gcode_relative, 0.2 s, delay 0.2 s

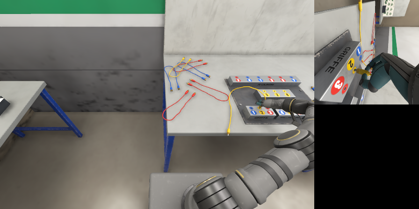R 507 -393 73, 68 -16 -71, 26 97 3, 3, tips 14 27 90, 15 47 92, 5 37 53. Base. Head 0 50. Camera 16 158 651, 64 0 -77, 0 -100 0

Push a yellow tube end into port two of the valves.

G91 G1 X-0.3 Y0.0 Z-0.2 A0.0 B0.0 C0.0 S0.0
